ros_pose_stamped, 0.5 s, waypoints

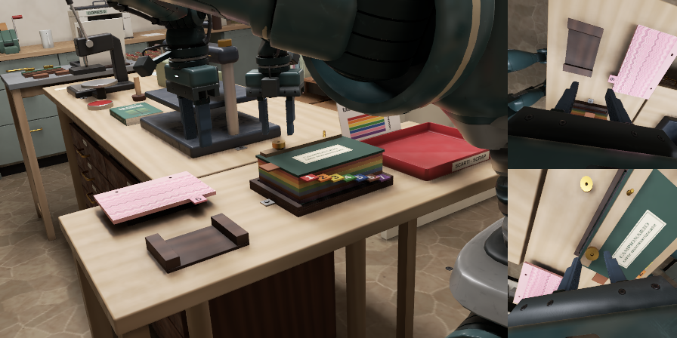R 516 -57 130, 1 -1 -100, -83 -55 0, 42. L 465 171 181, 0 0 -100, 99 -14 0, 50. Base. Camera -252 615 423, 74 -58 -35, -64 -77 -8
right_pose: {position: {x: 0.5163, y: -0.0566, z: 0.1296}, orientation: {x: 0.881, y: -0.473, z: 0.006, w: 0.001}}
right_gripper: {position: 0.0420}
left_pose: {position: {x: 0.4653, y: 0.1714, z: 0.1811}, orientation: {x: -0.756, y: -0.654, z: -0.001, w: 0.001}}
left_gripper: {position: 0.0503}
base: {forward: 0.0000, left: 0.0000, turn_left: 0.000}

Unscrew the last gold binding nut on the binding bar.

right_pose: {position: {x: 0.5162, y: -0.0573, z: 0.1029}, orientation: {x: 0.881, y: -0.473, z: 0.006, w: 0.001}}
left_pose: {position: {x: 0.4655, y: 0.1711, z: 0.1811}, orientation: {x: -0.756, y: -0.654, z: -0.001, w: 0.001}}
base: {forward: -0.0001, left: 0.0002, turn_left: 0.000}
